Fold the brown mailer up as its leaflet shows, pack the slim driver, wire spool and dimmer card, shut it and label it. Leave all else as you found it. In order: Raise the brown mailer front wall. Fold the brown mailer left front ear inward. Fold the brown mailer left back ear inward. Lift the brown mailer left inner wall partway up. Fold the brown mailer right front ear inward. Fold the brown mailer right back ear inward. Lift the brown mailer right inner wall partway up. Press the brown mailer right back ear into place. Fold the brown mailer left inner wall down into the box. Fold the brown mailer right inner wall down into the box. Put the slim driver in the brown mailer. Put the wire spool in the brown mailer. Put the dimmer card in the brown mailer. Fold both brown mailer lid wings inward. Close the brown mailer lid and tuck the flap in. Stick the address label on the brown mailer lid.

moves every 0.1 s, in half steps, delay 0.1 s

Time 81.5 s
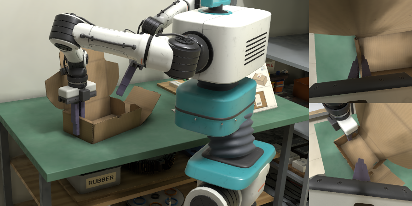C521 R474650651453588495492502600000e543572717 L443678632500600500566500575009e447574566

R450506400497496540500e430542453
R445512407497496540500e431556448
R441518414497496537500e436566445
R440528431498498528500e450564448 Le500504503
R444538454499498517500e465556456
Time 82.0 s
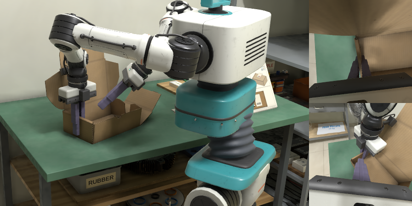C521 R459654626427568491488501599000e525586702 L443678632500600500566500575009e447575566

R456540477499498508500e481540472
R471538494501500504500
R484524503
R494510502500500500500
hold
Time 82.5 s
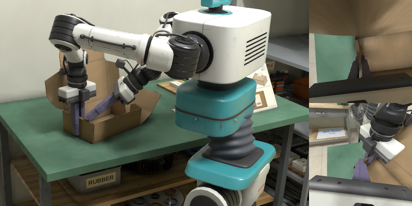C521 R452660623424564490488500599000e522593698 L443678632500600500566500575009e447575566

hold
R497510503 L502506499502498499508
R496512501
R496518501 L502506499500500500500
R497522503
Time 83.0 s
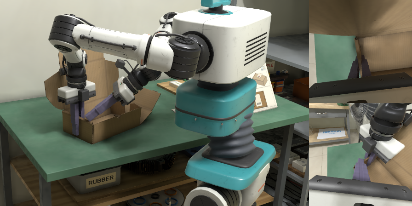C521 R452660622423564490488500599000e522593698 L443678631501600501566499575009e447575565

R497526503
R497530503 L502508499
R497532503
R497534503 L503510500
L503512500498500501508
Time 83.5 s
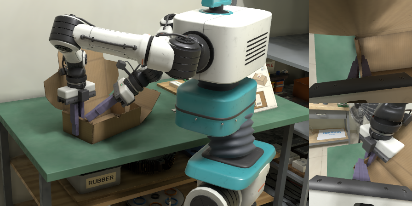C521 R452660622422562490488500599000e523595698 L443678631501600501566499575009e447575565

hold
R497536503 L503514500
hold
hold
R497534503
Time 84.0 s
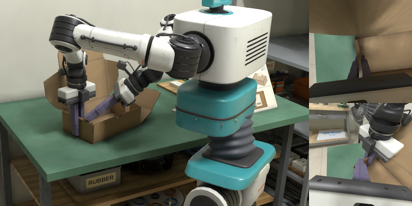C521 R452660622422562490488500599000e523595698 L443678631500600501566499575010e447576565

hold
hold
R497526503
R497520503
R497512503
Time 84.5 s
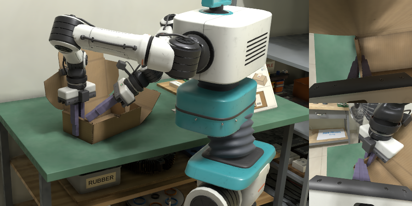C521 R452660623423563490488500599000e523595698 L443679631500600501566499575010e447576565

R496506501 L502510499
R496506501 L502508499
R496506501
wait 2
R496508501 L502504499
R494510500 L500502497
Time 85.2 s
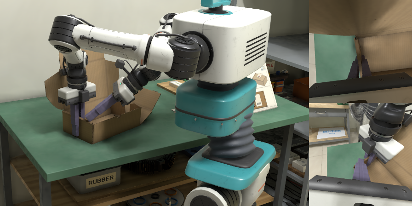C521 R452660623424564490488500599000e522594698 L443679631500600501566499575009e447575565

R496514501e499502498 L500500497
R497520503e499502498
R497524503
R497528503 L503502500
R498532504 L503504500
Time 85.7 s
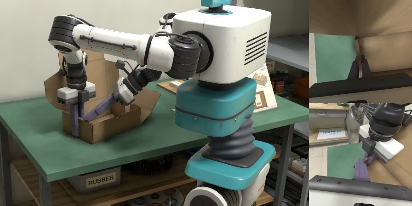C521 R452660622423563490487500599000e522594698 L442679631500600501566499575010e447576564

R498536504 L503506500
R498538504
L503508500
R497538505
L503510500
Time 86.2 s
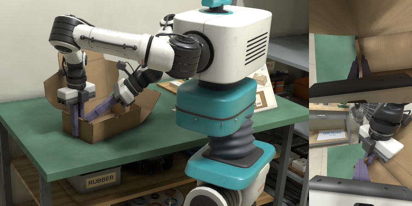C521 R452660622422562490487500599000e522595698 L442679631500600501566499575010e447576564

hold
hold
hold
hold
R498528504
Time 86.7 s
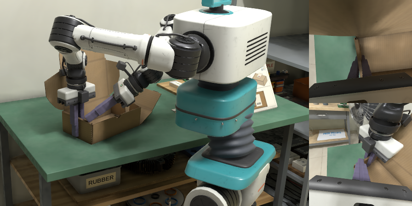C521 R452661622422562490487501599000e523595698 L442679631500600501566499575010e447576564

R498518504
R497510503 L503506500
R497504503
R497502503
hold
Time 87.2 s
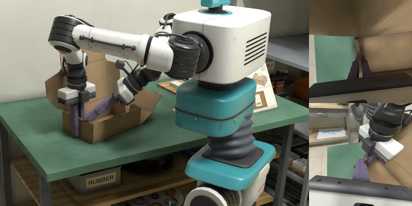C521 R452660622424564490488500599000e522594698 L443679631500600501566500575010e447576565

L503506500499498498500
hold
R498502504500500500540 L501506502499500498490
R510488515499504496540
R527472535495510488540e517468525
R549458566490518477540e539444551 L498508501e500506503
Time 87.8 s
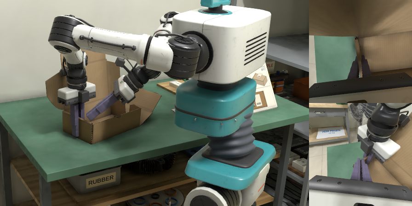C521 R455657626426567492491503600025e524590701 L443679631500600500566500575009e447576565

R567454595485524468535e566434573 Le501500504
R575462620481530460500e591438580 L498508501500502500500
R577474634481534453500e607446577
R576482636479534452500e613466569
R573486633479532455500e611478554
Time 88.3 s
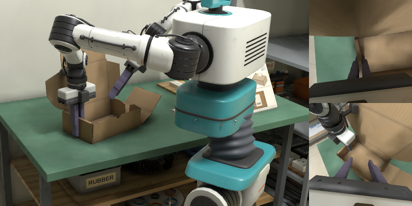C521 R475648657454589495523517596060e549576721 L443679631500600500567500575009e447575565

R572492628480530456500e602488541
R568494621480528459500e589498529
R570498614480524465500
R578506607480520467500
R583516605479518470500
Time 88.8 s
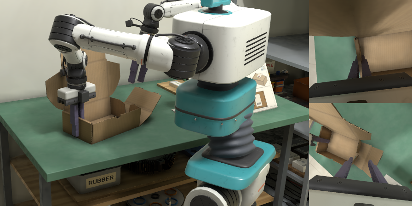C521 R495646690484597484551522583060e575577729 L442679631500600500567500574009e447575565

R584522599479516476500
R579536588479514479500e561520503
R566554573481512482500e543516500
R537580542488506492500
R508596512493502501500
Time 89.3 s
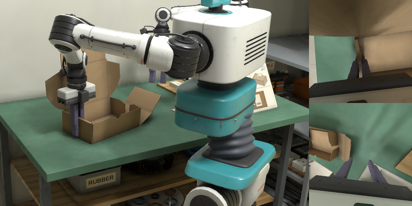C521 R513659710497594467564527572060e589583730 L442679631500600500567500574009e447575566

R484584488494502505500
R468558472495500507500
R462512469495500507500
R464474473495500504500
R464456473497500503500
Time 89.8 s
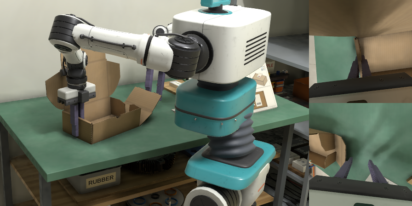C521 R506669704493592462563534570060e583588730 L442679631500600500567500574009e447575565

R462454472495500504500
R460462466494500505500e476486500 L500508500499500498500
R456474462491502508500
R453490458489502512500
R456506456489502515500
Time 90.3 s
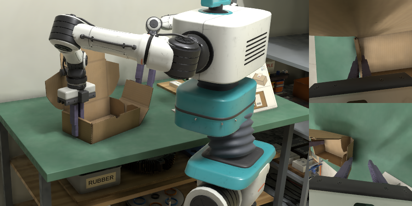C521 R495660694486589456561543567060e577586730 L442679631500600500566500575009e447575566

R460512458488504523500
R463514458487508530500
R462512459489510530500
R462510459491510526500
R466510458496508517500e497504500
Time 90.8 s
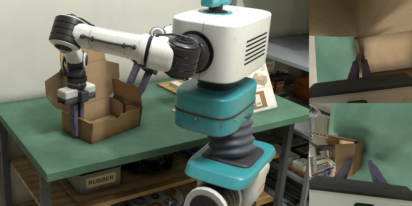C521 R484663683462578450552563558060e581592730 L442679631499600500566500575009e447575566

R470512457502506509500e475498498
R474512451507504499500 L503508500
R477512446509500492500
R482518458517498483500
R490522479526498475500
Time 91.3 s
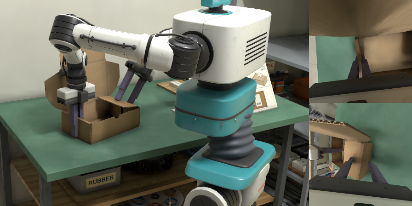C521 R478666671462582457555557561060e569590729 L442679631499600500567501574009e447575566

R496522495530500474500
R497524500530500474500
R498524501530500474500
R501526504529500472500e419474462
R505526509526500475500
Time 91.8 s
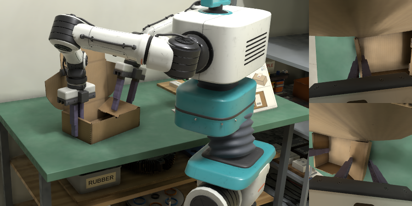C521 R477672670485597482565524572061e548583721 L442679631499600500567500575009e447575566

R509526513526500478500
R512528516523500480500
R513528515518500484500
R509520511511500491500
hold
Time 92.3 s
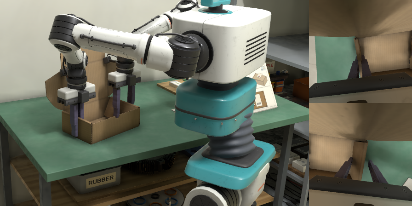C521 R480678673500600499567500574061e537582714 L442679631499600500566500575009e447575566

hold
hold
R501504502500500500460
R503504503500500500460
R504504505500500500460
R504502505
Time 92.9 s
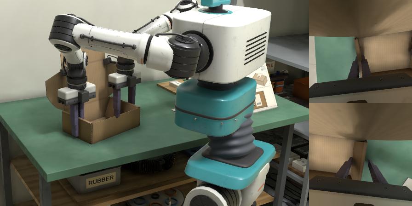C521 R480678674500600499567501574042e538582714 L442679632499600501566500575009e447575566

R502500506502500499460
R505502509503500497490
R501504504503500497490
R497504500502500499494
hold
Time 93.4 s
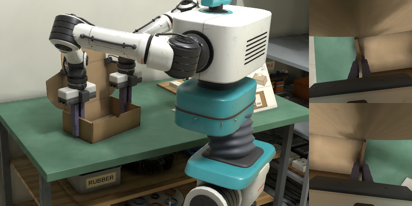C521 R481678675500600500567500574009e538582715 L442679632500600501567500575009e447575566

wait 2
L502504499499500498519
L502502499
hold
L503494500
L501460502
R499504498 L500424503
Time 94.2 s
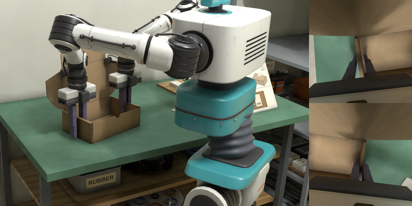C521 R481678675500600500567500574009e538582714 L443678631500600500567500575028e447573565

L500408503
L501412502e508452485
L500446500
L500484500
hold
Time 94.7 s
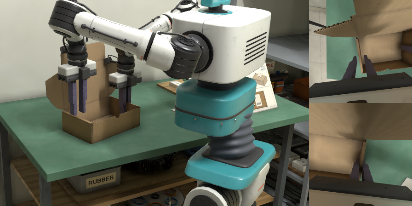C521 R481678674500600500567500575009e538582714 L443659632500600500567500575028e448564561

hold
hold
hold
R500506500 L502494499503514500472
L505486496508530503500
R501508502 L507478496514546504500
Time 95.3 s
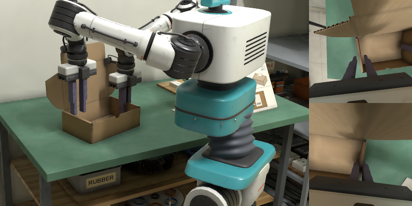C521 R481678674500600500567500575009e538582714 L443658632500600502572499569028e448564559

L512472495518560506500e498492446
L514470495519566507500e500494442
L524470500522566507500e500502439
R501508502 L547480520529554509500e500508445
L571488539538540510500e500512457
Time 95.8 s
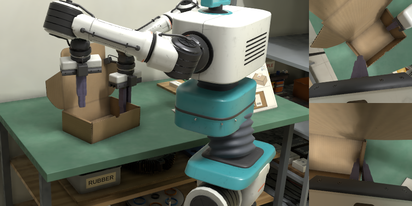C521 R481678674500600500567500575009e538582715 L449650631499598522598496519000e448564543

L587496554541522507500e499514477
L592504560542508503500e496518495
L594508562541504501500e492530512
L595506563540504500500
L590510567538504501500
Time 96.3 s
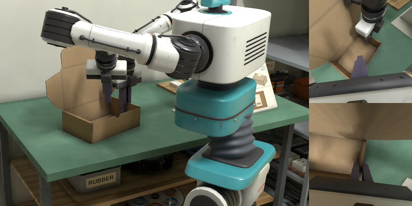C521 R481678674500600500567500575009e538582715 L473650646499583556600499503000e446571544

L582518569535502501500
L563528570530502501500
L541536565521500500500
L518540548511500501500
L503538531
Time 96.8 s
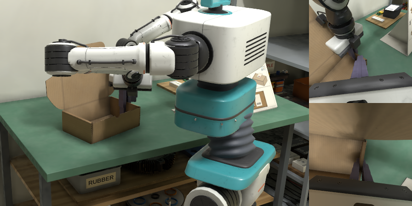C521 R481678674500600500567500575009e538582715 L491657664500565576600500500000e446595556

L496526514
hold
L494510500499498498500
hold
R501508502499500498508 L496510498
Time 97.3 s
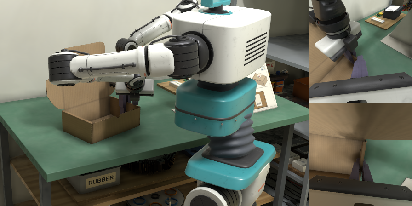C521 R481678675500600500567500575009e538582715 L491660667500563577600500500000e446598557

L496512498
R500508500 L495514497
L495518497
L493522495e501500504
L493526495
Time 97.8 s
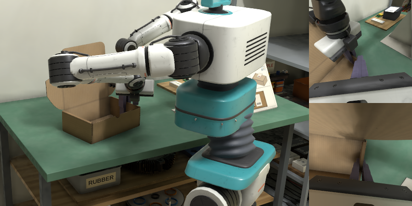C521 R481678675500600500567500575009e538583714 L491660667500563578600500499000e446598557

R500508500 L493528495
R500510500 L493534495
R500512500 L493538495
R500512500500500500508
R500512500 L492540494
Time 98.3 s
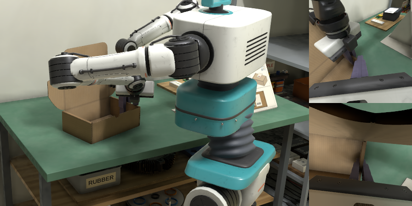C521 R481678675500600500567500575010e538583714 L491660668500561579600501499000e447600557

R500512500
R500512500
R500512500
hold
L492530491
L492522491
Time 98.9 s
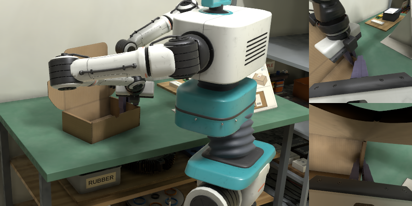C521 R481679674500600501567499575010e537583714 L491660668500561580600501499000e447600557

L492514494
R500506500 L493508495
hold
R500506500 L497506497
hold
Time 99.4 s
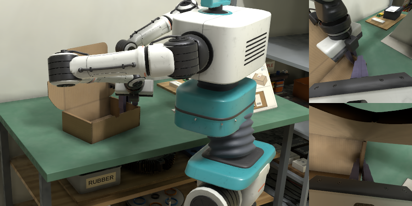C521 R481679674500600500567500575009e538583714 L491660667500563577600500500000e446598557

hold
L496512501
L494518500
L496524498
L496530495
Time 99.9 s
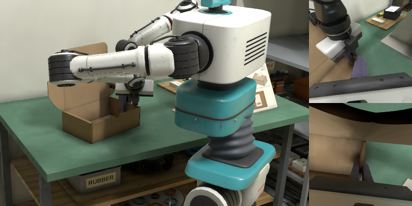C521 R481679675500600500567500575009e538583714 L491660667500563578600500499000e446599557

L495534494
R500508500 L493538492
L493540492
R500510500
hold
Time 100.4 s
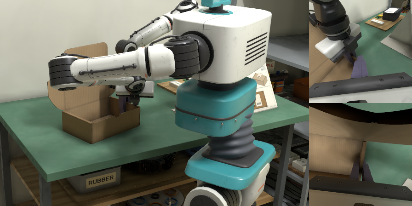C521 R481679674500600500567500575009e537583714 L491660668500561579600501499000e447601556

hold
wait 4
R500508500 L492530491
L492522491
R500506500 L492514494
L493508495
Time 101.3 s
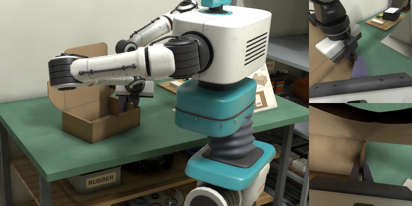C521 R481679674500600500567500575009e537583714 L491660667500562578600500499000e446599557

L496506498
R500504500
hold
hold
R500504500499500498519 L493490482496500501500e495474491
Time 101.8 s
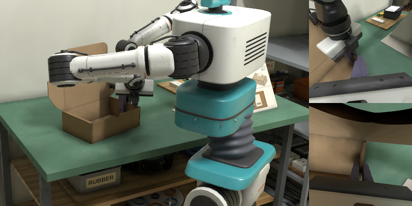C521 R481679674500600500567500575009e538583714 L491660667500564577600500500000e446598557

L483474465492498499500e490450474
R500502500 L464460446483498499500e490418458
R499496498e500504500 L447460430475498498500e497390447
R499468498e504476502 L429470427465498499500e506376452
R500438500 L415482433459496499500e514396467
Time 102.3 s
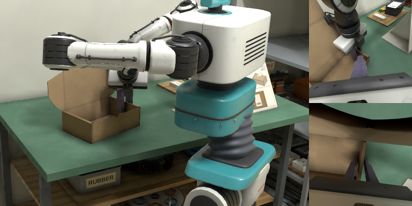C521 R481678674501600500567500575028e538581715 L482652653500574567600499501000e445575546

R499416498 L404490438453494498500e513434481
R499406498 L398494438449496499500e510460499
R500434500500500500500 L404494438448496498500
R500474500 L410492443451496498500
L442494463467498499500
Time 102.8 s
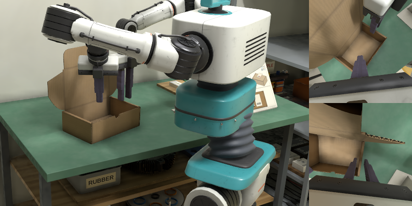C521 R481659674500600500567500575028e541572715 L456649636499596529600499506000e448564546

L477498486
L496502495
hold
hold
hold
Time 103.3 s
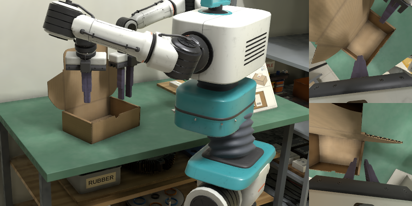C521 R481659674500600500567500575028e541572715 L451648633499598520600500506000e448563547

hold
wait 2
R520488514500502500528 L484496488504512499500
R543474534501504502500 L467492471510526496500
R565470568503506503500 L449490454516540494500e502534416
R581476599501508502500 L437488440522552492500e508540411
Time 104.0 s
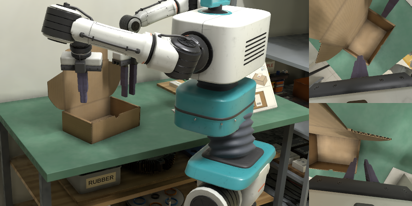C521 R487655680499600500568500573028e552570721 L446647629504597524600498493000e448568536

R584486623501510502500 L429484434523560490500e511542421
R578496639500510500500 L428484433523562493500e509538447
R572502644500510497500 L430486431523560493500
R568506645500512497500e596518509 L435486437522556494500
R564506638502510499500e579518503 L460492460513534497500
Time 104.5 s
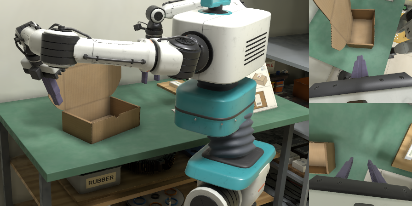C521 R508653715498600500574501567056e585573730 L427643610529588537581498442000e449578524

R562504632502510499500e565518499 L488498489504512499500
R566504628500510497500e550512496 L500500500
R568504624500508497500
R567504619500508497500
R570510614500508497500
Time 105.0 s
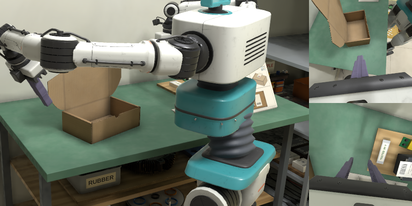C521 R526654750499600499580501560056e599578729 L423642607534587537575500433000e449578525

R564518598502508499500
R552524574502506499500
R530518540
R509506513
hold
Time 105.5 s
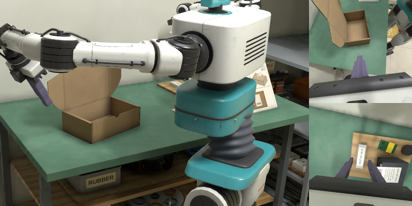C521 R539658770499600499583501556056e601580729 L423642607533587537575500433000e449578525

R497500500502500499500
hold
hold
hold
L502500499
hold
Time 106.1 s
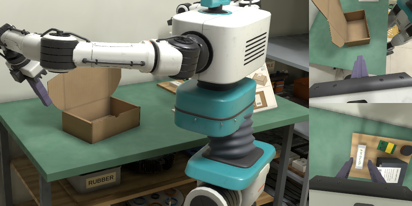C521 R539658770500600499583500556056e600580729 L423642607533587537575500433000e449578525

hold
hold
R505520496
R506542492501498502500e507506499
R505556493e498504501 L501500502
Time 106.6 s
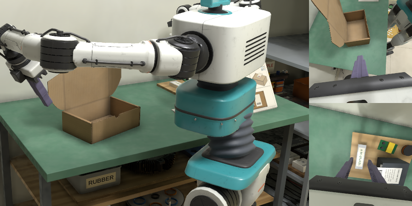C521 R539662769500600500583500557056e601581729 L424642607533587537575500433000e449578524

R502558499
R500552500500500500500 L500500500
R500544500
R500538500
R500532500
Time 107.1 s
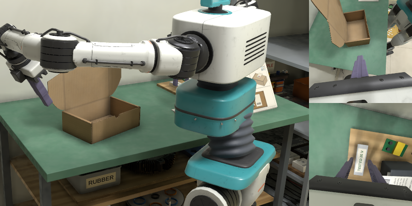C521 R540676768500600500582500557056e598583729 L424642607533587537575500433000e449578524

R500518500
hold
hold
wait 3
R500498500
hold
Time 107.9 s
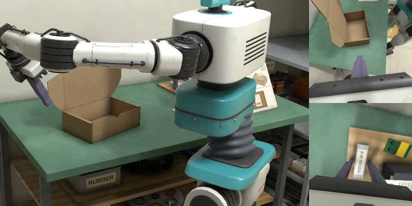C521 R540678768500600500582500557056e598584729 L424642607533587537575500433000e449578524

hold
hold
R500500500500500500480
hold
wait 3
R500500500500500500495
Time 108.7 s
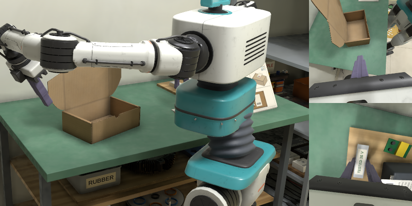C521 R540678768500600500582500557039e598584729 L424642607533587537575500433000e449578524

hold
R500500500500500500494
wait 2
R500494500
R500484500
R485464492
R461442476499498498500
R433436450497498497500
R415448420497496497500e450478506
